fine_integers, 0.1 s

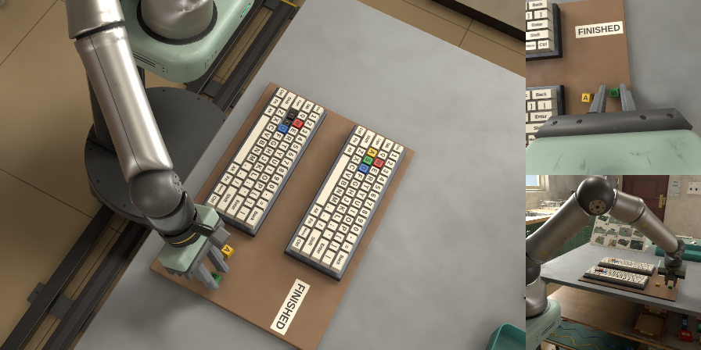R 395 -485 882, 50 0 -87, -1 -100 0, 24. Camera 594 -966 2166, -15 47 -87, 88 46 10
39528,-48512,88232,-30353,95,-8063,2400

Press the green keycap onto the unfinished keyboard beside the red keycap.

39514,-48538,88264,-30360,96,-8063,2400
